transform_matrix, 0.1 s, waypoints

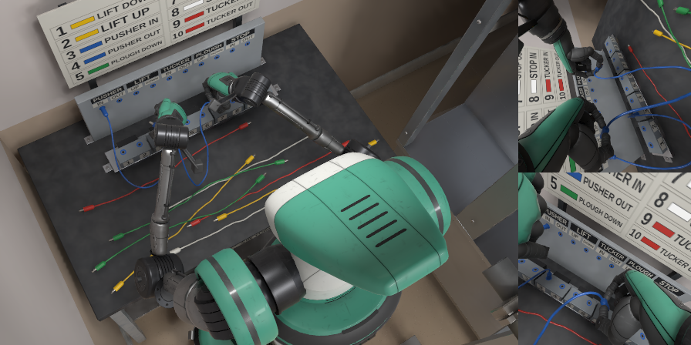R 544 -36 173, 3 18 -98, 100 5 4, 2, tips 17 35 106, 18 58 108, 6 45 63, -10 43 56, -22 42 51. L 523 133 226, 48 42 -77, -45 87 20, 2, tips 18 -34 107, 18 -57 108, 7 -45 62, -11 -43 56, -22 -42 51. Base. Camera -141 326 1492, 31 -26 -91, -51 -86 7
right matrix: -0.057 0.998 0.035 0.544 0.982 0.050 0.183 -0.036 0.181 0.045 -0.983 0.173; gripper: 0.002; thumb: 0.017 0.035 0.106; index: 0.018 0.058 0.108; middle: 0.006 0.045 0.063; ring: -0.010 0.043 0.056; little: -0.022 0.042 0.051
left matrix: -0.755 -0.449 0.478 0.523 -0.249 0.870 0.425 0.133 -0.607 0.202 -0.769 0.226; gripper: 0.002; thumb: 0.018 -0.034 0.107; index: 0.018 -0.057 0.108; middle: 0.007 -0.045 0.062; ring: -0.011 -0.043 0.056; little: -0.022 -0.042 0.051
base: 0.000 0.000 0.000

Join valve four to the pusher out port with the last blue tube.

right matrix: -0.055 0.998 0.026 0.551 0.939 0.042 0.343 0.008 0.341 0.044 -0.939 0.192; gripper: 0.000; thumb: 0.020 0.056 0.092; index: 0.022 0.039 0.094; middle: 0.007 0.044 0.063; ring: -0.011 0.043 0.056
left matrix: -0.779 -0.340 0.526 0.546 -0.155 0.919 0.364 0.154 -0.607 0.202 -0.769 0.221; gripper: 0.001; thumb: 0.021 -0.058 0.091; index: 0.023 -0.036 0.091; ring: -0.011 -0.044 0.055
